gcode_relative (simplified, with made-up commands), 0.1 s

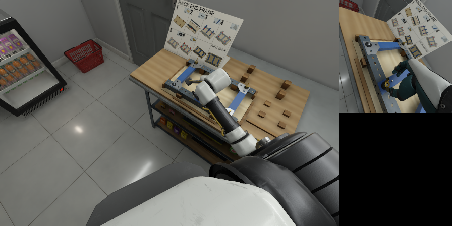R 436 -403 103, 0 -1 -100, 88 -47 0, 40, tips 11 21 124, 24 76 125, 6 76 125, -10 40 66, -21 39 59. Base. Head -26 57. Camera 54 -36 709, 48 -23 -84, -44 -90 0

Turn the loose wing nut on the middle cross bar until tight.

G91 G1 X2.3 Y6.3 Z-0.2 A-0.1 B0.1 C1.8 S46.4
M100 (thumb) 0.0 -1.1 0.4
